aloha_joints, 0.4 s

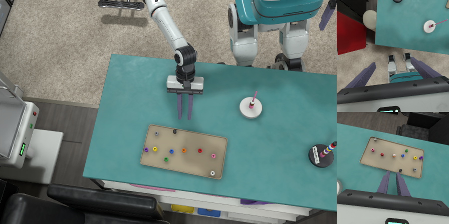R joints 92 89 -94 108 -107 63 37, 489 -500 887, 49 -11 -87, -23 -97 -1, 24. L joints 132 27 -91 105 -48 98 -100, 325 78 1109, 0 0 -100, 0 -100 0, 128. Torso joints 296. Base. Camera 1017 -551 2194, -39 -1 -92, 14 99 -6
[2.312, 0.479, -1.581, 1.829, -0.846, 1.711, -1.741, 1.00, 1.612, 1.558, -1.641, 1.889, -1.875, 1.107, 0.641, 0.18, 0.296, 0.000, 0.000, 0.000]

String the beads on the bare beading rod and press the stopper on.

[2.312, 0.479, -1.585, 1.831, -0.846, 1.707, -1.742, 1.00, 1.698, 1.421, -1.761, 1.520, -1.815, 1.053, 0.573, 0.18, 0.297, 0.000, 0.000, 0.000]
